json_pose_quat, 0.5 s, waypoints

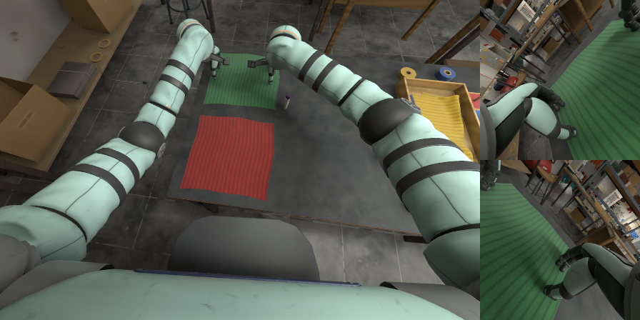R 700 -74 12, 0 -1 -100, 100 -8 1, 38, tips 12 13 105, 18 65 106, 3 61 105. L 716 125 13, 0 0 -100, -100 8 0, 40, tips 12 -11 105, 17 -63 106, 3 -64 105. Base. Camera 187 4 495, 35 3 -93, 5 -100 -1
{"right": {"position": [0.700, -0.074, 0.012], "rotation": [0.004, 0.736, 0.677, 0.000], "gripper": 0.038, "thumb": [0.012, 0.013, 0.105], "index": [0.018, 0.065, 0.106], "middle": [0.003, 0.061, 0.105]}, "left": {"position": [0.716, 0.125, 0.013], "rotation": [0.002, -0.679, 0.734, 0.000], "gripper": 0.040, "thumb": [0.012, -0.011, 0.105], "index": [0.017, -0.063, 0.106], "middle": [0.003, -0.064, 0.105]}, "base": [0.000, 0.000, 0.000]}

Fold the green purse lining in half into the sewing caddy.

{"right": {"position": [0.702, -0.073, 0.008], "rotation": [0.001, 0.736, 0.677, 0.001], "gripper": 0.000, "thumb": [0.017, 0.053, 0.091], "index": [0.016, 0.037, 0.097], "middle": [0.003, 0.047, 0.101]}, "left": {"position": [0.718, 0.125, 0.007], "rotation": [0.000, -0.677, 0.736, 0.002], "gripper": 0.000, "thumb": [0.016, -0.052, 0.091], "index": [0.017, -0.035, 0.097], "middle": [0.004, -0.048, 0.100]}, "base": [0.000, 0.000, 0.001]}
